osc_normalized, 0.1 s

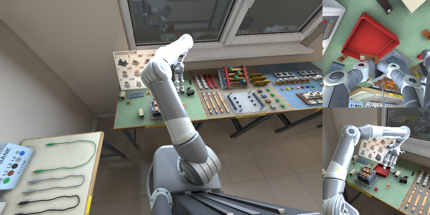R 620 48 121, -33 30 -90, -75 -65 6, 2, tips 0 -14 176, 30 96 176, 0 11 178, -30 105 172. Base. Head -3 56. Camera 11 152 702, 56 -3 -83, -6 -100 0

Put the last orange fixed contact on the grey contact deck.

[-0.034, 0.019, 0.008, 0.001, -0.003, 0.283, 1.00, 0.000, 0.000, 0.000, 0.000, 0.000, 0.000, 0.000, 0.000, 0.000, 0.000, 0.000, 0.000, 0.000, 0.000, 0.000, 0.000, 0.000]
